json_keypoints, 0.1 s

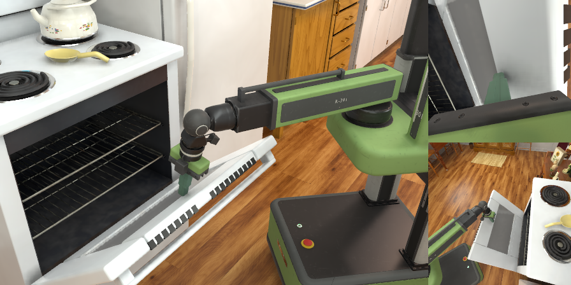R 666 134 633, 15 -15 -98, -69 69 -21, 0. Camera 736 1192 1451, -13 -84 -52, -99 15 1
{"arm": {"points": [647.2, 152.0, 750.5, 672.5, 127.0, 635.4, 658.7, 140.8, 631.1]}}

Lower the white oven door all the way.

{"arm": {"points": [607.2, 192.6, 753.0, 636.9, 163.1, 640.0, 621.3, 178.7, 634.1]}}
